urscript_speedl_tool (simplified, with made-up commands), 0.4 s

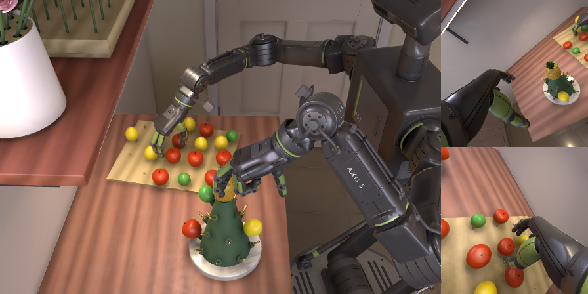R -164 943 1071, -1 100 0, -82 -1 -58, 62, tips 15 9 124, 23 87 126, 7 85 126, -10 40 66, -22 39 60. L 50 653 615, 0 100 0, 100 0 -10, 96, tips 15 11 123, 24 -105 124, 6 -105 125, -10 -40 66, -21 -39 60. Base. Camera 1015, -1 66 75, 100 2 0

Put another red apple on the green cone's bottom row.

right: speedl(in_tool([-0.006, -0.002, 0.064, 0.00, 0.00, 0.00]), a=5)
right: rq_move(126)
right: set_thumb([0.000, 0.009, 0.000])
right: set_index([0.000, -0.009, 0.000])
right: set_middle([0.000, -0.012, 0.000])
right: set_ring([0.000, 0.000, 0.000])
right: set_little([0.000, 0.000, 0.000])
left: speedl(in_tool([0.000, 0.000, 0.000, 0.00, 0.00, 0.00]), a=5)
left: rq_move(0)
left: set_thumb([0.000, 0.000, 0.000])
left: set_index([0.000, 0.000, 0.000])
left: set_middle([0.000, 0.000, 0.000])
left: set_ring([0.000, 0.000, 0.000])
left: set_little([0.000, 0.000, 0.000])
set_base([0.000, 0.000, 0.000])
